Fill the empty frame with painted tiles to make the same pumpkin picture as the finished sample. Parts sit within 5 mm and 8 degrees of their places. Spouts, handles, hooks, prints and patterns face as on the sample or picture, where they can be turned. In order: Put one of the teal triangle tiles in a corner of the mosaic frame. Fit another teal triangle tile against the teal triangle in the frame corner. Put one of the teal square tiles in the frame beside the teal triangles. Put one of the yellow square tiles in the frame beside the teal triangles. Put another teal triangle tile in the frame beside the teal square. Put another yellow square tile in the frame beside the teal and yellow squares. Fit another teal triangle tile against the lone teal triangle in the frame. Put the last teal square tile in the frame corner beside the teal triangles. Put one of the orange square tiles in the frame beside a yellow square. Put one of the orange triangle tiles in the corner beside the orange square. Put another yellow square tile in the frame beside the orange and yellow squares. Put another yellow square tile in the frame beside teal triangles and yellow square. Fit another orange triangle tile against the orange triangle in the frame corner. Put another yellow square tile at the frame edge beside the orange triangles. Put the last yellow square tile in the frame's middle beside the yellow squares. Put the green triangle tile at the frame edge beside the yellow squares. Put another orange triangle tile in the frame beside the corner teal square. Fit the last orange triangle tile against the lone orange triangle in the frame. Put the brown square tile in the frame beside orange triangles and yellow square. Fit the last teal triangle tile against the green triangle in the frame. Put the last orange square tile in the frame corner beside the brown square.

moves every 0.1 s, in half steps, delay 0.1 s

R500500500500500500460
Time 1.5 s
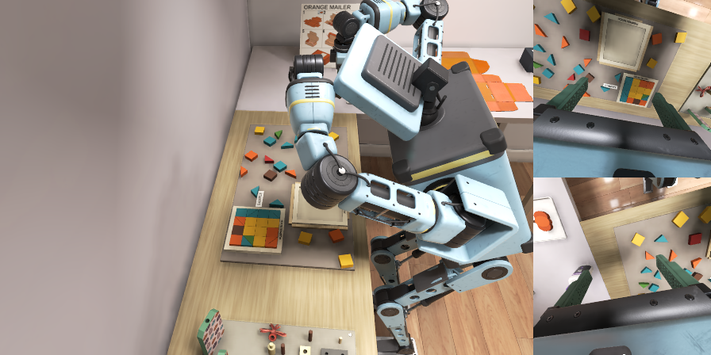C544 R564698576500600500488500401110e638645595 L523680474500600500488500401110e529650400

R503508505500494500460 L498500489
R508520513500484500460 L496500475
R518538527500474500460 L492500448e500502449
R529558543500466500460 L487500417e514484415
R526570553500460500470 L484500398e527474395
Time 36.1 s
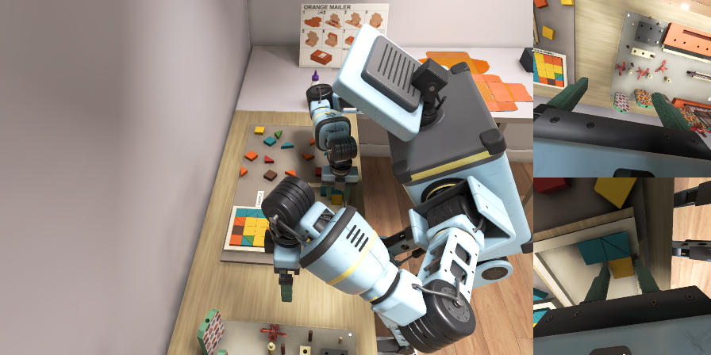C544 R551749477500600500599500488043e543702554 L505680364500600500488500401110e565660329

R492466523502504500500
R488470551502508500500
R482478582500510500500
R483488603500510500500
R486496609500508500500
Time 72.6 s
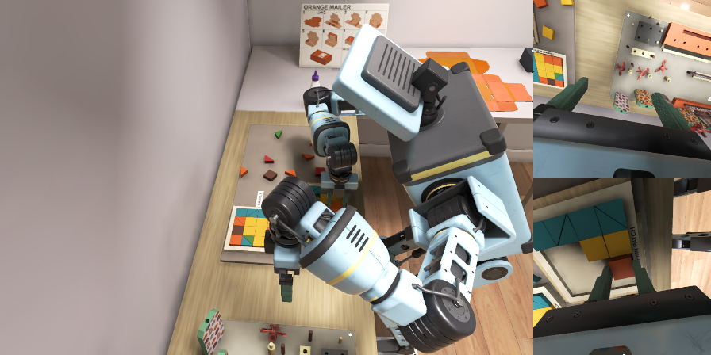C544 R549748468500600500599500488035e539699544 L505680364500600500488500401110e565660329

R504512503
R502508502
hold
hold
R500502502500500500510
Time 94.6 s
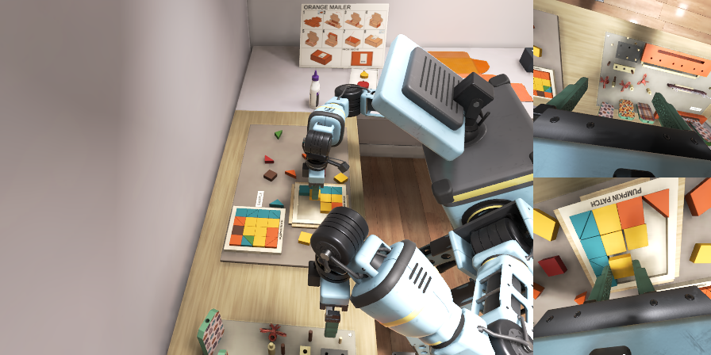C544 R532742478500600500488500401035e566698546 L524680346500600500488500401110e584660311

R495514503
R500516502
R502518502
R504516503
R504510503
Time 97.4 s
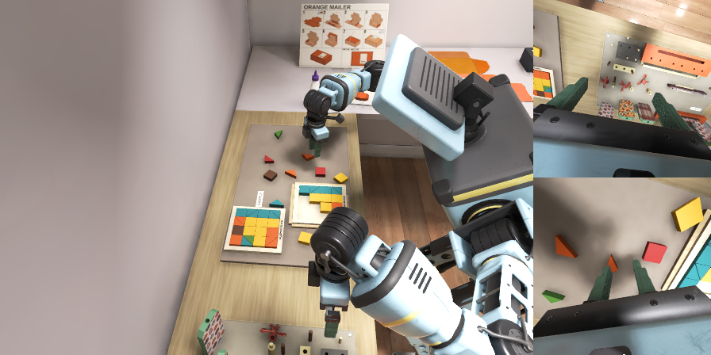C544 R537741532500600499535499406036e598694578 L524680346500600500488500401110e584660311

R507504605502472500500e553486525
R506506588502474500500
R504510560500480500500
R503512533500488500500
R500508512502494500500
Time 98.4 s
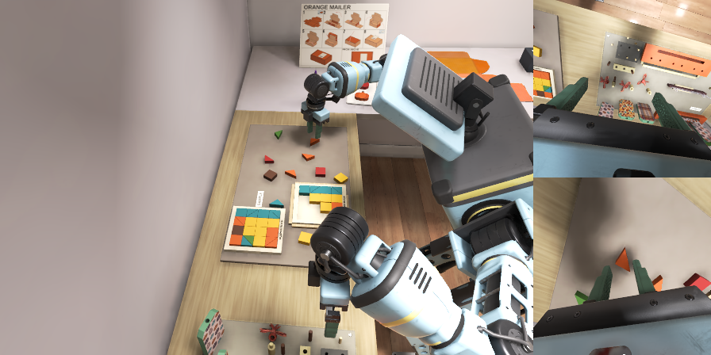C544 R539744558500600500557500418036e611692584 L524680346500600500488500401110e584660311

R496530499
R498528500
R500520500
hold
hold
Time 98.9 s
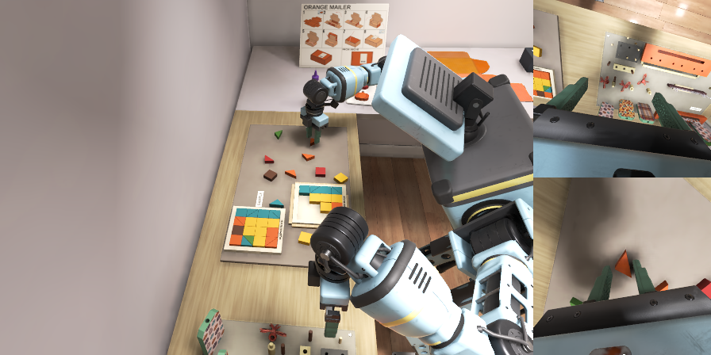C544 R538750557500600500557500418036e611694584 L524680346500600500488500401110e584660311

R500502500500500500480
hold
hold
hold
hold
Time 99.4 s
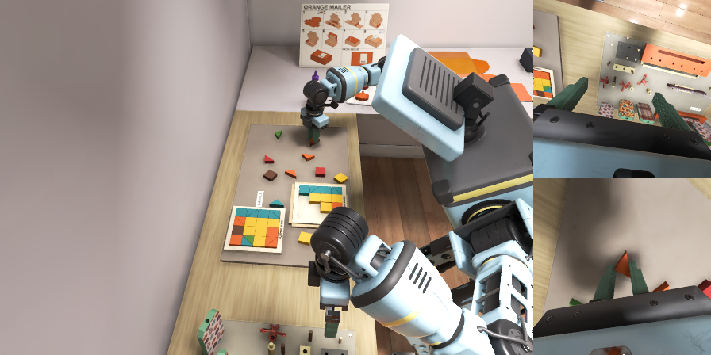C544 R539750557500600500557500418024e611694584 L524680346500600500488500401110e584660311

hold
R502478486500500500490
R504456466
R505454434
R507468408498498498500e464494486
R507478396e456494483
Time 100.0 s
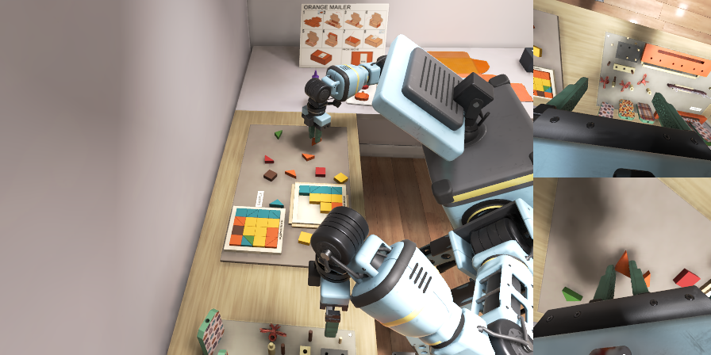C544 R539743547500600500557500418024e608693583 L524680346500600500488500401110e584660311

R507484396500498500500
R509490396500498500500
R509492396498498500500
R509496396498498500500
R509498396
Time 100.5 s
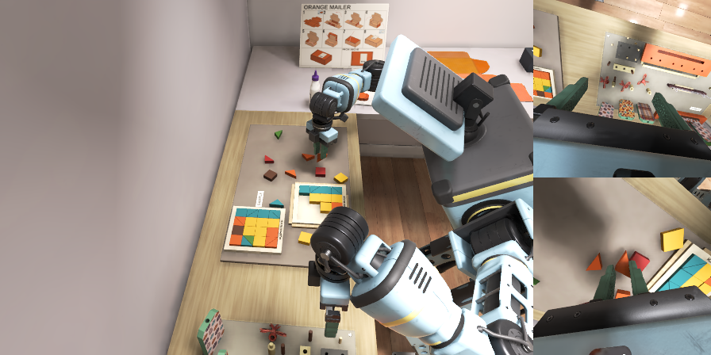C544 R541739520500600500559500419024e595693576 L524680346500600500488500401110e584660311

R507498396500498500500e435504449
R507500396e436502445
R509500396498498500500e437506437
R509500398498498500500e440506433
R507498398e443502430
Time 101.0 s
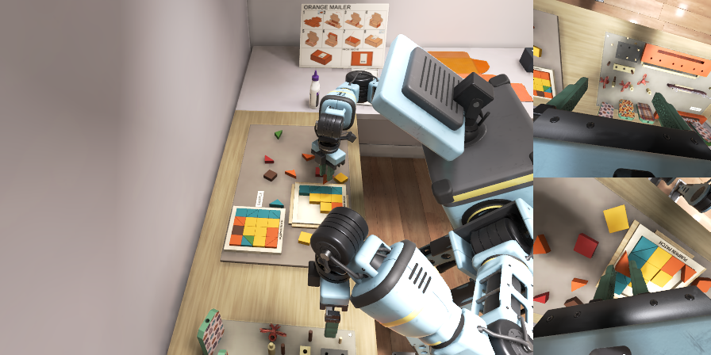C544 R543739492500600500560500420024e577695562 L524680346500600500488500401110e584660311

R507500398500498500500
R509506398
R509512406500498500500
R507516430498498500500
R503514456498498500500
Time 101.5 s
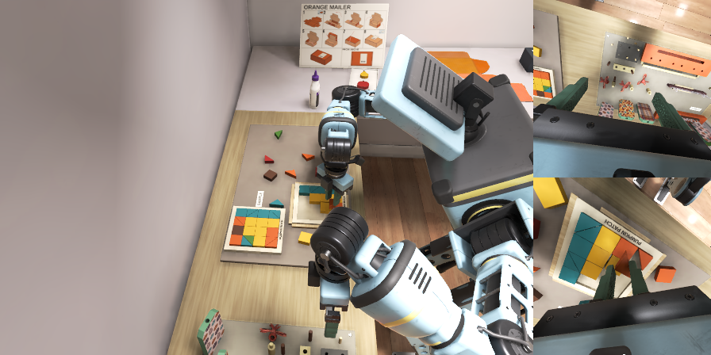C544 R545741465500600501562500421024e563696541 L524680346500600500488500401110e584660311

R501508482
hold
R500500500
hold
R500502500
R498508500
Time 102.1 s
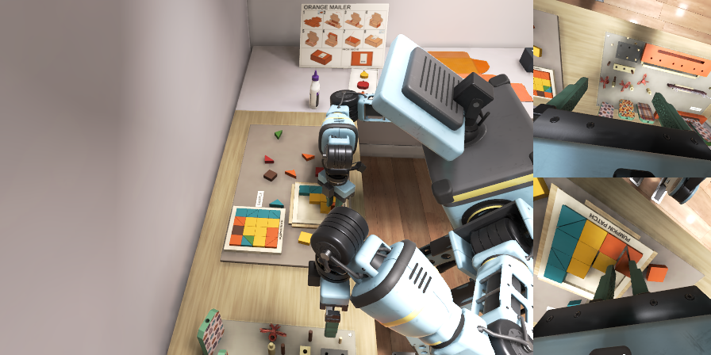C544 R545742462500600500562500421024e561698536 L524680346500600500488500401110e584660311

R496514499
R498516498
R500514498
R502510502
R505508505
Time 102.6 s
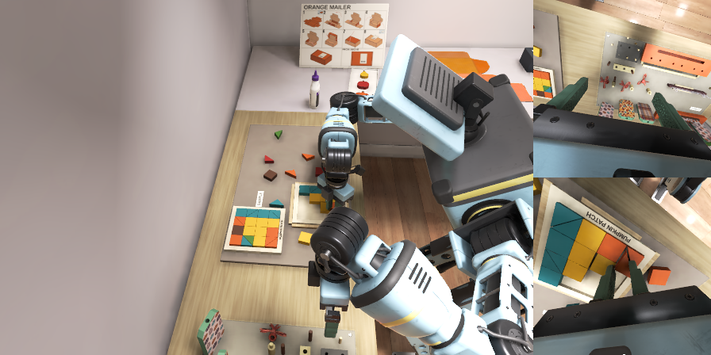C544 R545746461500600500562500422024e562700536 L524680346500600500488500401110e584660311

R508510503
R506510499
R504508499
hold
hold
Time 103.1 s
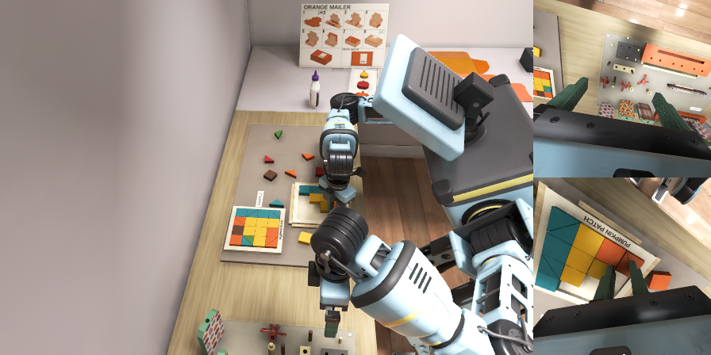C544 R546748462500600500562500421024e562701536 L524680346500600500488500401110e584660311

hold
R500500500500500500510
R500500500500500500508
hold
hold
R503492509500500500515
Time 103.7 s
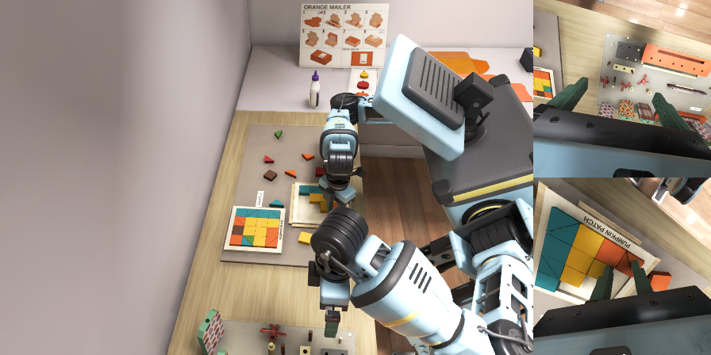C544 R546748462500600500562500421032e562701537 L524680346500600500488500401110e584660311

R506476525
R514470553e518476550
R523474583
R530482602
R531490608500502500500
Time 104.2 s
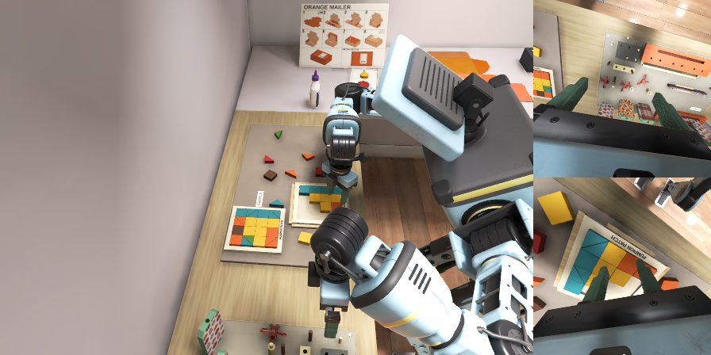C544 R550742475500600500562500421047e566698547 L524680346500600500488500401110e584660311

R529496606
R530502604
R525508585
R517514559
R509512532e529496521
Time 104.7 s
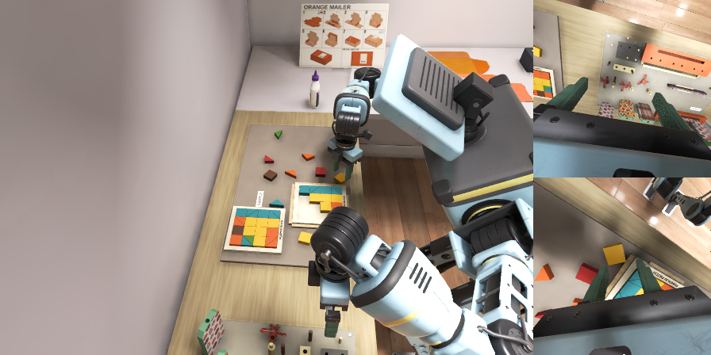C544 R558742501500600499561499421047e587697570 L524680346500600500488500401110e584660311

Re511490510
R500500502
hold
hold
R498512500
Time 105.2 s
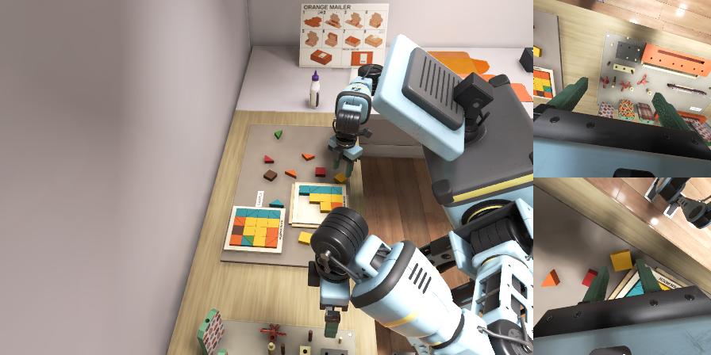C544 R559744504500600500561500421047e591695573 L524680346500600500488500401110e584660311

R498524500
R500530500
R500528500
R500520500500502500500
hold
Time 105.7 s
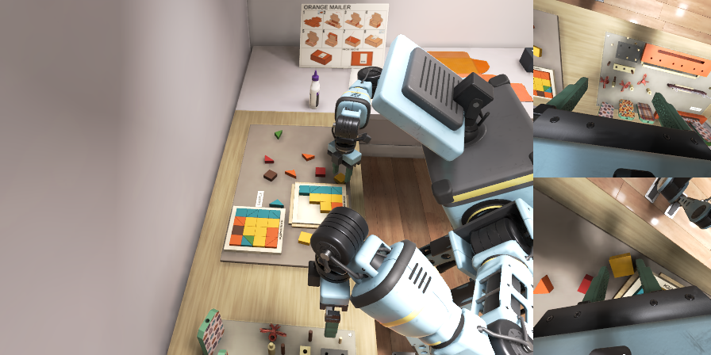C544 R559750504500600500561500421047e591698573 L524680346500600500488500401110e584660311

R500502500
R500500500500500500480
hold
hold
hold
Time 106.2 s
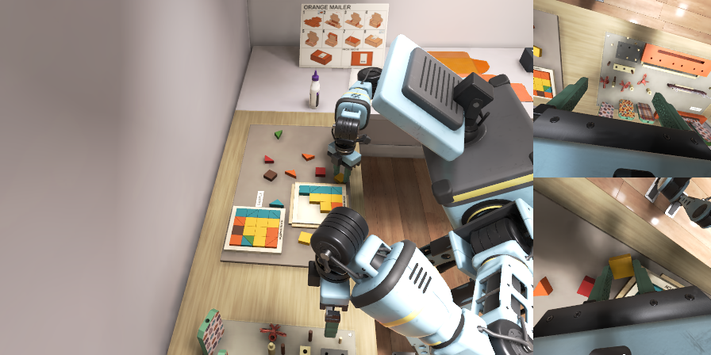C544 R558750504500600500561500420035e591699573 L524680346500600500488500401110e584660311

hold
R500500500500500500491
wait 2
R500482500
R498466498
R496462489500508500500
R490466474500518500500
R479474454500526500500
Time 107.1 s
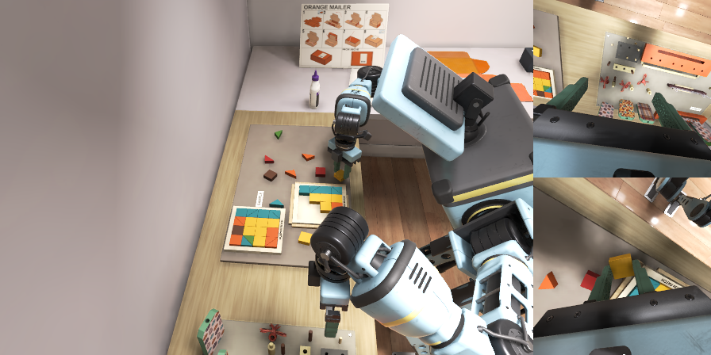C544 R558745503500600500559500419035e590697573 L524680346500600500488500401110e584660311

R472482435500530500500
R470488426500532500500
R470490424500534500500
R470494426500534500500e444496432
R470496426500532500500e450494433
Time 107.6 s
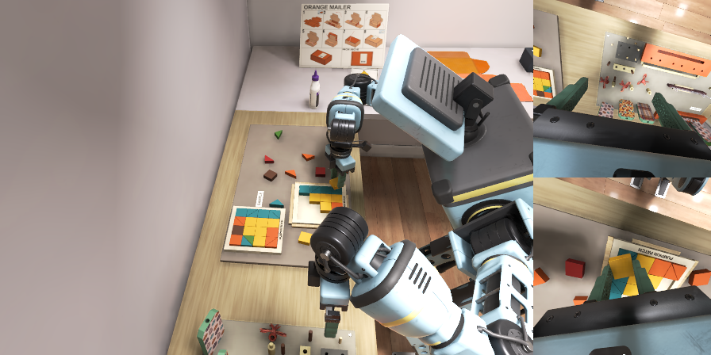C544 R551740486500600500534500406035e575697559 L524680346500600500488500401110e584660311

R468498426498532500500
R470500426498534500500
R469506428500534502500
R473512433500532502500
R480514448500526500500
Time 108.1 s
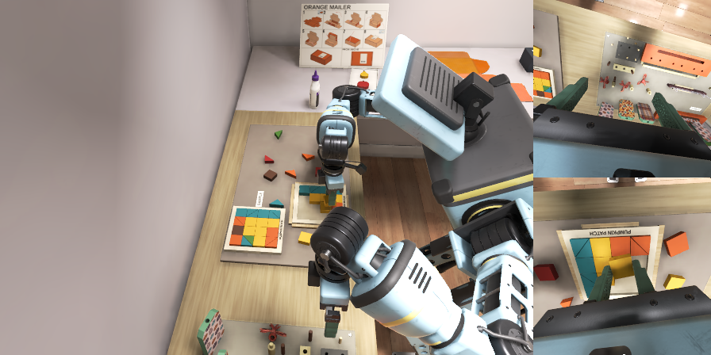C544 R542740467500600500504500400035e563697540 L524680346500600500488500401110e584660311

R487514469500520500500
R494510487
hold
hold
hold
